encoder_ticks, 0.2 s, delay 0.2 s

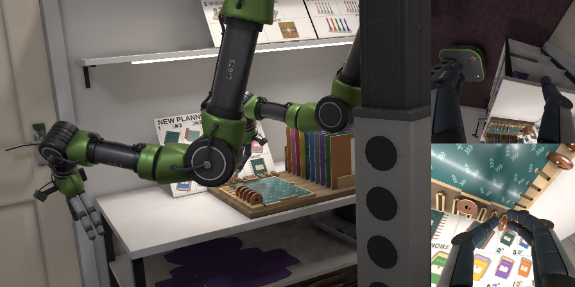R joints -9 16 82 -32 -79 -94, 633 -174 877, 21 18 -96, -33 94 10, 12, tips 0 -15 145, 12 14 147, -12 14 147. L joints 38 9 94 34 -79 143, 493 441 893, -2 -21 -98, 100 -7 0, 126, tips 0 75 145, 12 -74 147, -12 -74 147. Torso joints 696. Base. Camera -581 830 1295, 78 -59 -21, -61 -79 -8
1951,2232,2981,1687,1147,982,12,0,-15,145,12,14,147,-12,14,147,2482,2148,3117,2434,1152,3672,126,0,75,145,12,-74,147,-12,-74,147,696,0,0,2048

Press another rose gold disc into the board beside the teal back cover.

1937,2319,2853,1633,1042,1205,13,0,-15,146,12,15,147,-12,15,147,2482,2148,3118,2434,1152,3671,126,0,76,145,12,-74,147,-12,-74,147,696,0,0,2048
